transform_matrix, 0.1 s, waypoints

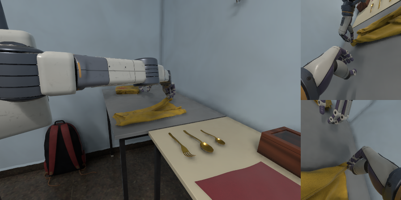R 821 -2 845, 34 -2 -94, 73 63 26, 0, tips 14 40 124, 20 52 126, 5 48 126, -13 47 121, -27 49 109. L 778 182 868, 19 -16 -97, -31 93 -21, 29, tips 15 -25 124, 21 -69 126, 4 -69 125, -13 -69 121, -27 -71 109. Camera 42 -628 1142, 66 68 -31, 72 -70 0
right matrix: -0.589 0.732 0.344 0.821 0.775 0.632 -0.018 -0.002 -0.231 0.256 -0.939 0.845; gripper: 0.000; thumb: 0.014 0.040 0.124; index: 0.020 0.052 0.126; middle: 0.005 0.048 0.126; ring: -0.013 0.047 0.121; little: -0.027 0.049 0.109
left matrix: -0.930 -0.312 0.194 0.778 -0.343 0.926 -0.157 0.182 -0.130 -0.212 -0.968 0.868; gripper: 0.029; thumb: 0.015 -0.025 0.124; index: 0.021 -0.069 0.126; middle: 0.004 -0.069 0.125; ring: -0.013 -0.069 0.121; little: -0.027 -0.071 0.109

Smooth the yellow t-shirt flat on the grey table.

right matrix: -0.586 0.730 0.352 0.823 0.778 0.629 -0.009 0.003 -0.228 0.268 -0.936 0.858; thumb: 0.019 0.071 0.110; index: 0.020 0.034 0.118; middle: 0.005 0.039 0.121; ring: -0.013 0.048 0.121; little: -0.028 0.049 0.109
left matrix: -0.929 -0.314 0.194 0.778 -0.346 0.925 -0.156 0.182 -0.130 -0.212 -0.968 0.868; gripper: 0.030; middle: 0.004 -0.070 0.125; ring: -0.013 -0.069 0.122
